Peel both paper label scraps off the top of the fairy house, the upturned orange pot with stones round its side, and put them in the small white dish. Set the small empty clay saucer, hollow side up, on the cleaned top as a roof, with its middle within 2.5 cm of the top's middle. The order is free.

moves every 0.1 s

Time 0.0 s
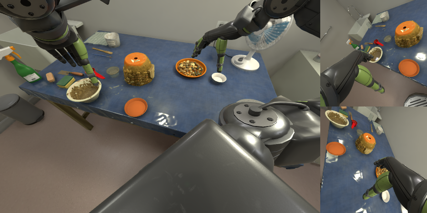C556 R542562342500600499440500580096t515488623i521606624m504606625r487607622l472604602e615531278 L445552318500600500561500420096t515512623i521394624m504394625r487393622l472396602e401512250

R499499499 L499499499
Rm500498500
Ri498500500m500481499r500489501l500498501
Ri496500500m500456485r500458494l502476507
Ri495500500m502446462r502437467l506446496
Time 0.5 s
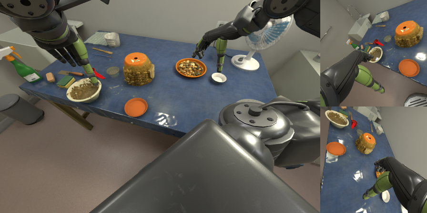C556 R542562342500600499440500580085t515488623i518605624m504571616r487575619l473588608e615531278 L445552318500600500561500420096t515512623i521394624m504394625r487393622l472396602e401512250

Rm502461457r503451448l507440468
Ri498500500m502484470l505463455
Rl501490466
Rm500499494
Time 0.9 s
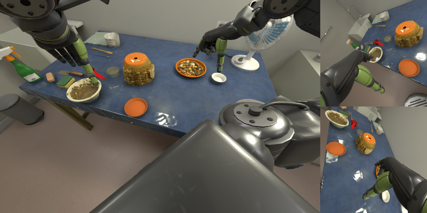C556 R542562342500600499440500580072t515488623i515605624m506544578r490539571l478538564e615531278 L445552318500600500561500420096t515512623i521394624m504394625r487393622l472396602e401512250

Rt500501500i500499500m500500496r500501495l500501494
R494500504t500512501i500489501m500500497
R485503511t500515501i500487501
R476506518500501500500t500513498i500485494
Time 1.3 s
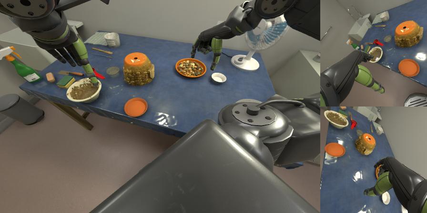C556 R538563346500600499440500580053t515501624i515593625m506544574r490540566l479539560e614531283 L445552318500600500561500420096t515512623i521394624m504394625r487393622l472396602e400512250

R470508523500502500500t500511492i500486486
R467509525501502500500t501512484i501487484
R467509525501502500500t501510485i501490489
R468508524t500511490i501490496
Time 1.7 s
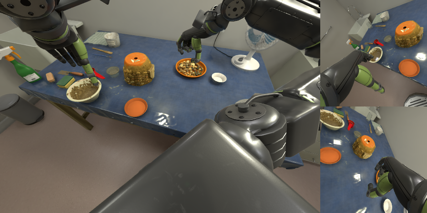C556 R525567356500600500442500582029t517515608i516575608m506544574r490540566l479539560e608535304 L445552318500600500561500420096t515512623i521394624m504394625r487393622l472396602e401512250

R468508523501502500500t500510497i500494499
R468509524501502500500t500507498i501495498m500500499r500500499l500501499e461560555
R468509524501502500500t500502500i500498500m501500500r499500500l500501500
R467508523501502500500m500500501r499500500 L500499498
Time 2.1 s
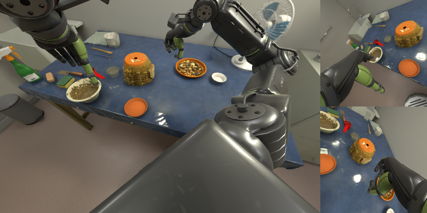C556 R511571367499600500445500583018t516523606i517569607m507544574r490540566l478539559e592557326 L445552318500600500561500420096t515512623i521394624m504394625r487393622l472396602e401512249

R467508522501502500500t501500500m500500501r500500501
R467508523t501503499i501496499m500500499r501500500l501500500
R468508523501501500500t501511497i502489496m500500497r500500497l501500498
R469508524501502500500t500503499i500497499m500500499r500500499l500499500
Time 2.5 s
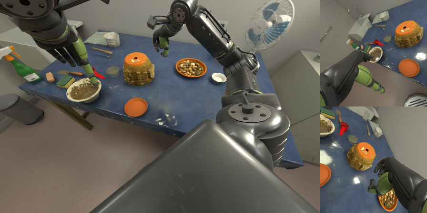C556 R498575378499600500447499585009t517529605i518562605m506544573r490540565l479540559e575567337 L446552318500600500561500420096t515512623i521394624m504394625r487393622l472396602e401512249

R469509524501502500500t500498501i499504501m500500501r500500501
R469509524502502500500l500500501
R469509523502502500500i499504501
R469509523
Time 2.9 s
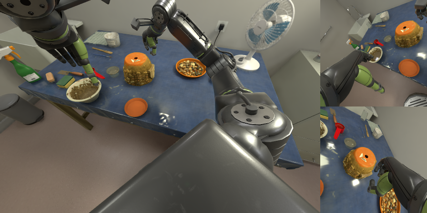C556 R484579389500600501449499586016t517525606i517568607m506544574r490540566l479539560e560570342 L446552318500600500561500420096t515512623i521394624m504394625r487393622l472396602e401512249

R469509523501502501500
R469510524501502501500
R470512524501502500500
R471515522
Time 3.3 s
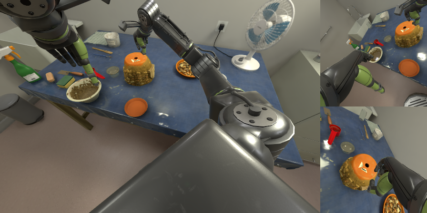C556 R471585400500600501451499587016t517525606i517569607m506544574r490540566l479539560e545570344 L446552318500600500561500420096t515512623i521394624m504394625r487393622l472396602e401512249

R474519520502501501500
R481521514502501501500
R492521506
R499514501
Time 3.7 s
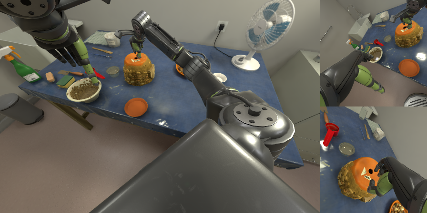C556 R465594405499600502452498588016t517525606i517569607m506544574r490540566l479539560e537572343 L446552318500600500561500420096t515512623i521394624m504394625r487393622l472396602e402512249

R501505499
hold
hold
hold
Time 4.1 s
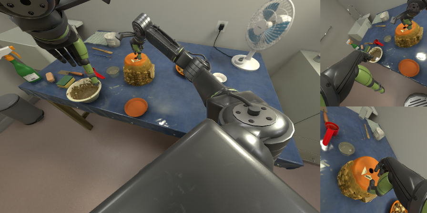C556 R465595406499600503452497588016t517525606i517569607m506544574r490540566l479539560e537573343 L446552318500600500561500420096t515512623i521394624m504394625r487393622l472396602e401512249

hold
hold
R500497498
hold
R500497498
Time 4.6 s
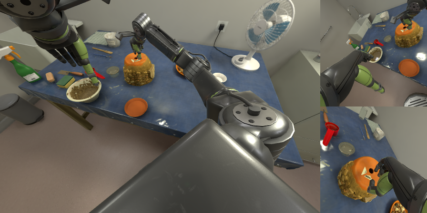C556 R465594405499600503452497588016t517525606i517569607m506544574r490540566l479539560e537573343 L446552318500600500561500420096t515512623i521394624m504394625r487393622l472396602e401512249

hold
hold
R501499501500506500500
R502499504500512500500
R502500506501516500500
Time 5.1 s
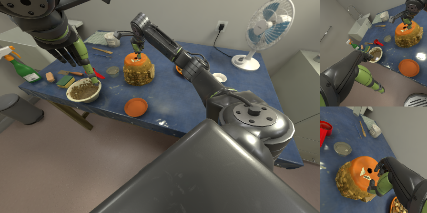C556 R465594407499600502463497593016t517525606i517569607m506544574r490540566l479539560e536573343 L446552318500600500561500420096t515512623i521394624m504394625r487393622l472396602e401512249

R503500507501518500500
R503500507501519500500
R504500508501519500500
R504500508501519500500
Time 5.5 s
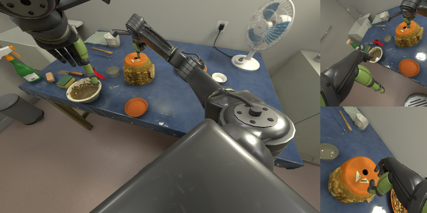C556 R467595411500600504490496599016t517525606i517569607m506544574r490540566l479539560e531572343 L446552318500600500561500420096t515512623i521394624m504394625r487393622l472396602e402512249

R504500508502519500500e485493500
R503500508502519500500e484492499
R504500508501518499500
R503500505501514499500
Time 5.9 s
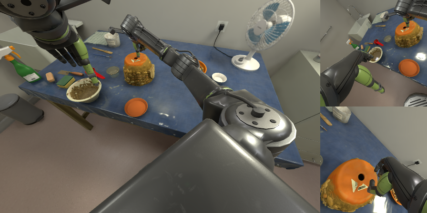C556 R469596415501600505517495598016t517525606i517569607m506544574r490540566l479539560e524570343 L446552318500600500561500420096t515512623i521394624m504394625r487393622l472396602e402512249

R502499503501510500500
hold
hold
R500498499500500500500
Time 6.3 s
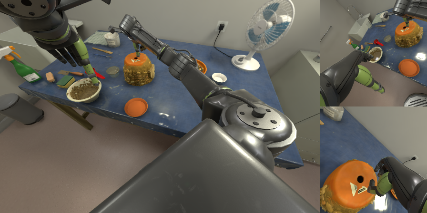C556 R469596416501600505524495597016t517525606i517569607m506544574r490540566l479539560e522569342 L446552318500600500561500420096t515512623i521394624m504394625r487393622l472396602e402512249

hold
hold
R496505497501501500500
R493511497502502499500
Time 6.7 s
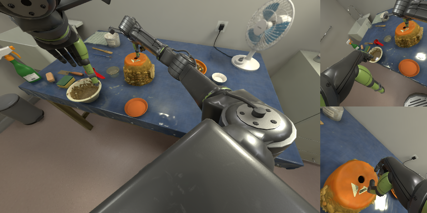C556 R468598416501600506525494597016t517525606i517569607m506544574r490540566l479539560e521569342 L446552318500600500561500420096t515512623i521394624m504394625r487393622l472396602e402512249

R494513497
R499509498
R501505498
hold
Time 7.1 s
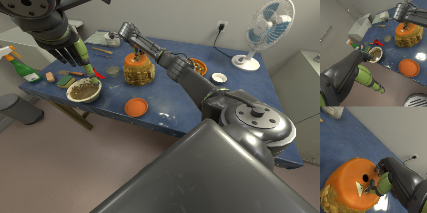C556 R467602416502600507525493596016t517525606i517569607m506544574r490540566l479539560e520571341 L446552318500600500561500420096t515512623i521394624m504394625r487393622l472396602e402512249

hold
hold
R499500499
R499502499
hold
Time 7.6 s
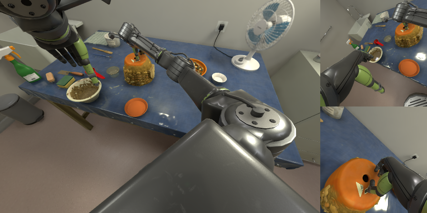C556 R467602416502600507525493596016t517525606i517569607m506544574r490540566l479539560e520571342 L446552318500600500561500420096t515512623i521394624m504394625r487393622l472396602e402512250

hold
hold
R500501496
R499501493t501500501
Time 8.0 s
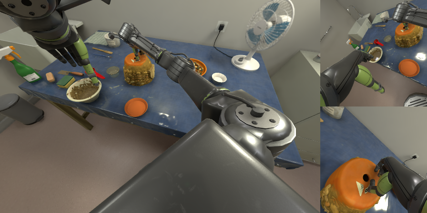C556 R467602415502600507525493596014t517527605i517569607m506544574r490540566l479539560e520571341 L446552318500600500561500420096t515512623i521394624m504394625r487393622l472396602e402512250

R498501491
R498501491t500498502
Rt500497502
Rt500496502
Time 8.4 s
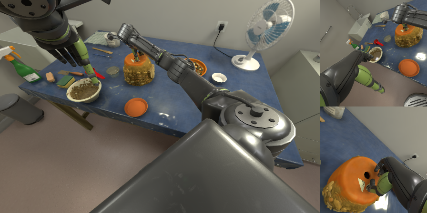C556 R466602413502600507525493596014t517527606i517569607m506544574r490540566l479539560e520572341 L446552318500600500561500420096t515512623i521394624m504394625r487393622l472396602e402512250

hold
Rt500496502
R500502497t500496502
R499501495t500495502
R499501493
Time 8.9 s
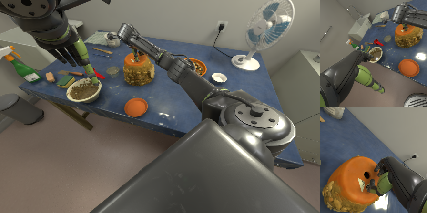C556 R466602413502600507525493596015t517526606i517569607m506544574r490540566l479539560e520572341 L446552318500600500561500420096t515512623i521394624m504394625r487393622l472396602e402512250

R499502494
R500502496
hold
hold
R501498499
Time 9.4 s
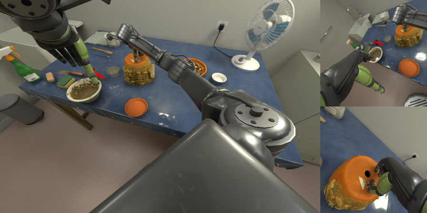C556 R466602412502600507525493596016t517525606i517569607m506544574r490540566l479539560e521573341 L446552318500600500561500420096t515512623i521394624m504394625r487393622l472396602e402512250

R501494502
R502495506
R503499508t500502499
R502503505t500503499
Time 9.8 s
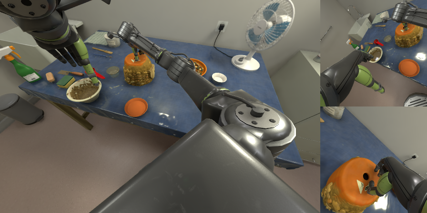C556 R467601415502600506525493596019t517523608i517569607m506544574r490540566l479539560e520571341 L446552318500600500561500420096t515512623i521394624m504394625r487393622l472396602e402512249

R501504501
R500503497500500500500
R500503495499500501500
R499503494498500501500
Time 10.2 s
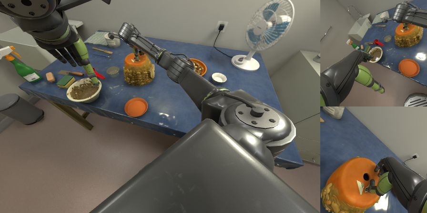C556 R467602415501600506525494597015t517527606i517569607m506544574r490540566l479539560e520572342 L446552318500600500561500420096t515512623i521394624m504394625r487393622l472396602e402512250

R499503493497500500500
hold
hold
Rt500498501i500498500r500500499
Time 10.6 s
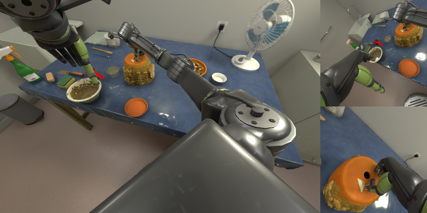C556 R466602414501600503525497597013t517528605i517569607m506544574r490540566l479539560e520572341 L446552318500600500561500420096t515512623i521394624m504394625r487393622l472396602e402512250

Rt500501500i501496499m500500498r500500497l500500498
Rt500502500i501495499m500500497l501500497
R500502498497500501500i500497499m500500497r500500497
R500502499495500501500t500496502i499503501m500500502r500500502l500500502
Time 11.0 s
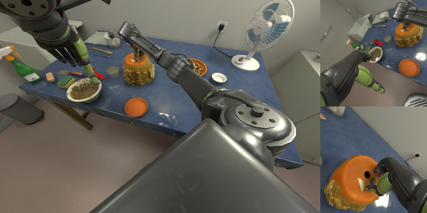C556 R466603413500600501525500597009t517530605i518564606m506544571r490540563l479539557e520571341 L446552318500600500561500420096t515512623i521394624m504394625r487393622l472396602e402512250

R501502499493500502500t500494502i499505502m500500502r500500502l500500502
R500502498492500502500t500494502i499506502m500500502r500500502
R501502498t500496502i499506503m500500501r500500501l500500501
Rt500500501
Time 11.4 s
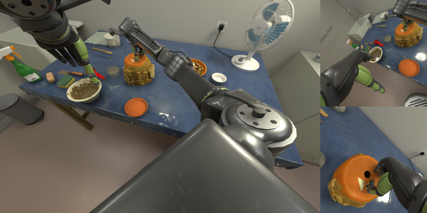C556 R466602413498600493525507597016t517524607i518567606m506544574r490540566l479539559e517569342 L446552318500600500561500420096t515512623i521394624m504394625r487393622l472396602e402512250

Rt500501499i499506503
R500499499500500500500i499506503
Rt500501499
Ri499505503
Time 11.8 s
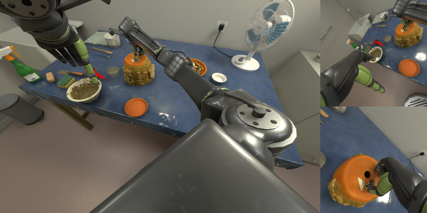C556 R466602413498600494525507597016t517525606i517569608m506544574r490540566l478539560e517569341 L446552318500600500561500420096t515512623i521394624m504394625r487393622l472396602e402512250

hold
Ri499503502
Ri499503502
R502500498500497500500
R501499497501492500500i499502502
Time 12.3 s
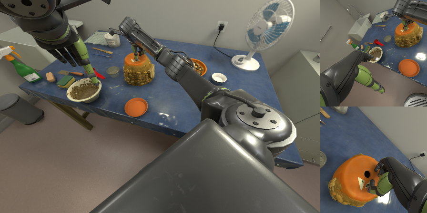C556 R466601413498600494521506597017t517525606i517570609m506544574r490540566l478539560e518569342 L446552318500600500561500420096t515512623i521394624m504394625r487393622l472396602e402512250

R501498495501487500500
R501497494501485500500
R500497493502484500500i500499500
R499496493502483500500i500498498
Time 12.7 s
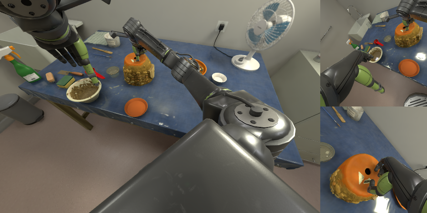C556 R466601411499600496499504600017t517525606i516571610m506544574r490540566l478539560e525572342 L446552318500600500561500420096t515512623i521394624m504394625r487393622l472396602e402512249

R499495493502483500500i501497498
R500496493502483500500
R500497493502483501500
R500498493502483501500
